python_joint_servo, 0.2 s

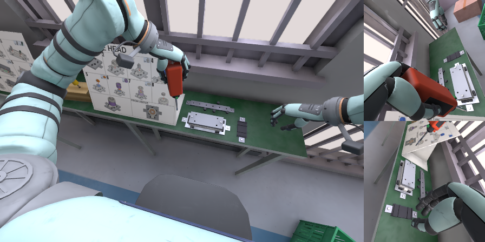R joints 46 88 -39 131 107 -57 9, 400 -218 942, 0 0 -100, 50 86 0, 14, tips 13 27 105, 20 53 105, 6 53 105. L joints 62 57 -25 125 117 -102 42, 427 121 1045, 1 0 -100, -47 88 0, 36, tips 12 -14 104, 17 -62 105, 3 -63 105. Torso joints 219. Base. Head 14 52. Camera 144 18 1324, 47 15 -87, 24 -97 -4
right.servo_j([0.800, 1.544, -0.677, 2.290, 1.874, -0.996, 0.155])
right.gripper.move(0.014)
right.move_thumb(0.013, 0.027, 0.105)
right.move_index(0.020, 0.053, 0.105)
right.move_middle(0.006, 0.053, 0.105)
left.servo_j([1.087, 0.999, -0.432, 2.174, 2.039, -1.772, 0.727])
left.gripper.move(0.036)
left.move_thumb(0.012, -0.014, 0.104)
left.move_index(0.017, -0.062, 0.105)
left.move_middle(0.003, -0.063, 0.105)
torso.move(0.219)
base.move(0.000, 0.000, 0.000)
head.move(0.245, 0.908)

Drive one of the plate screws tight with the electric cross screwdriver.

right.servo_j([0.799, 1.547, -0.674, 2.292, 1.876, -0.993, 0.152])
right.move_thumb(0.012, 0.026, 0.105)
left.servo_j([1.197, 0.851, -0.563, 2.137, 1.917, -1.769, 0.840])
left.gripper.move(0.021)
left.move_thumb(0.015, -0.041, 0.097)
left.move_index(0.017, -0.045, 0.101)
left.move_middle(0.004, -0.053, 0.102)
